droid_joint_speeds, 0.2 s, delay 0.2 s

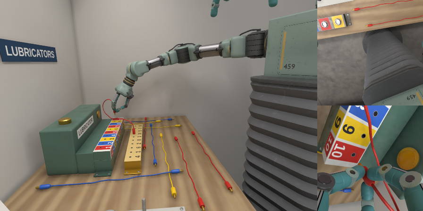R joints 86 68 -103 67 95 -52 40, 594 -625 149, 50 -18 -85, 80 -30 53, 11, tips 0 -17 148, 10 -1 143, -14 3 146. L joints 129 9 -85 86 -97 129 -53, 382 -23 518, 0 0 -100, 0 -100 0, 142, tips 0 82 147, 71 -41 147, -71 -41 147. Torso joints 478. Base. Camera 761 344 384, -39 -89 -23, -91 41 -3

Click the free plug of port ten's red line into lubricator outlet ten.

[0.00, 0.01, 0.00, 0.03, -0.02, 0.00, 0.03, 1.00, 0.000, 0.000, 0.000, 0.000, 0.000, 0.000, 0.000, 0.000, 0.000, 0.00, 0.00, 0.00, 0.00, 0.00, 0.00, 0.00, 0.00, 0.000, 0.000, 0.000, 0.000, 0.000, 0.000, 0.000, 0.000, 0.000, 0.000, 0.000, 0.000, 0.00]
